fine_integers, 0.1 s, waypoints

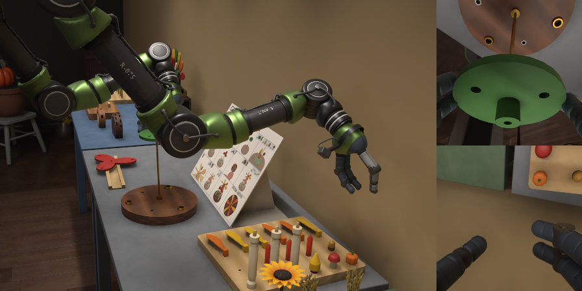R 587 -636 236, 12 -38 -92, 33 89 -32, 43, tips 0 -30 146, 12 29 146, -12 30 146. L 503 -25 247, -43 -7 -90, 15 -99 0, 97, tips 0 58 146, 12 -55 147, -12 -57 147. Base. Camera -458 -1070 685, 72 61 -32, 65 -76 3
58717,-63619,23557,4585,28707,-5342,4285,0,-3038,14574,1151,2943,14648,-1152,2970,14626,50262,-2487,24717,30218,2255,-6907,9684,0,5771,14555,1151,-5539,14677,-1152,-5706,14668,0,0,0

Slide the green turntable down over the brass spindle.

58716,-63632,23552,4586,28708,-5339,4292,0,-3019,14565,1151,2988,14640,-1152,2981,14619,50362,-2390,24216,30295,2169,-6847,8251,0,3928,14657,1152,-4053,14773,-1151,-4111,14768,14,-30,3
